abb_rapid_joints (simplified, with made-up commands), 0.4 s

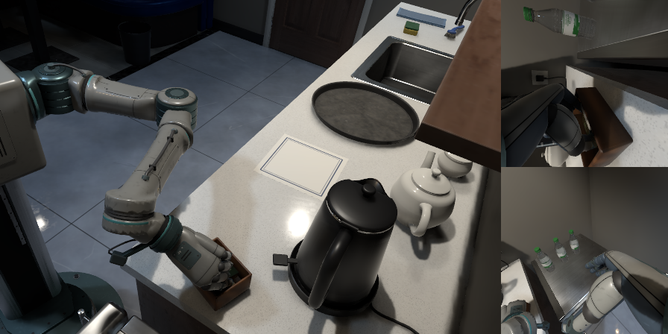R joints 141 47 84 108 64 104 -88, 498 -72 297, 33 58 -75, 70 -68 -21, 93, tips 15 -10 122, 21 103 119, 4 105 123, -13 105 119, -28 101 98. L joints 89 42 95 97 -2 116 173, 633 228 30, 3 66 -75, -100 7 1, 19, tips 15 -18 122, 16 -72 123, 7 -33 70, -8 -29 64, -17 -31 57. Torso joints 719. Camera 925 -83 673, -48 58 -65, 71 70 11
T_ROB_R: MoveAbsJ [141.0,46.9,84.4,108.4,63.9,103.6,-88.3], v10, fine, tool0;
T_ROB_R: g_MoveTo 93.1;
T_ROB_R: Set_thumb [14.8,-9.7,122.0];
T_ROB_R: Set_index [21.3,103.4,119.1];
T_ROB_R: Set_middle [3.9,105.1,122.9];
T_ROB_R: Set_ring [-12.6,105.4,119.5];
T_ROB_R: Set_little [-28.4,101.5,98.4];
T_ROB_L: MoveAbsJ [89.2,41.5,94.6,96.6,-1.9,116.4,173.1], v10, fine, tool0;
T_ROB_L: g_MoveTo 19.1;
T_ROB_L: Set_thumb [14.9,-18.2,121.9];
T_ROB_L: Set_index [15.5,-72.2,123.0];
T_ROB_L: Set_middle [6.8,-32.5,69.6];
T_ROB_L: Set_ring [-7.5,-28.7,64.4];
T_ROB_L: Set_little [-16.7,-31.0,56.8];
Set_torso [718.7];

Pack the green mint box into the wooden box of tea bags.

T_ROB_R: MoveAbsJ [141.2,46.7,84.5,108.0,64.0,103.8,-88.6], v10, fine, tool0;
T_ROB_L: MoveAbsJ [88.5,41.5,96.0,96.8,-2.9,117.5,171.9], v20, fine, tool0;
T_ROB_L: g_MoveTo 22.9;
T_ROB_L: Set_thumb [14.9,-14.7,121.9];
T_ROB_L: Set_index [15.3,-75.5,123.0];
T_ROB_L: Set_middle [6.7,-32.7,69.5];
T_ROB_L: Set_little [-16.1,-31.0,57.7];
Set_torso [716.1];
